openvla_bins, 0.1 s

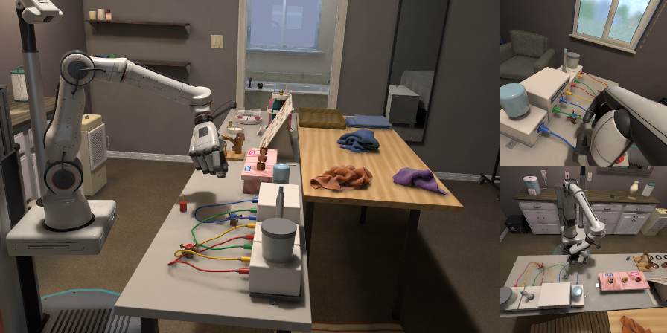R -88 31 1487, 33 90 29, -10 34 -94, 11, tips 24 43 154, 25 90 157, 9 62 105, -14 57 94, -30 55 84. Base. Camera 672, 4 -94 -34

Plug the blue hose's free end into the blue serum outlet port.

127 127 128 128 128 127 21 128 128 128 128 128 128 128 128 128 128 128 128 128 128 128 128 128 128
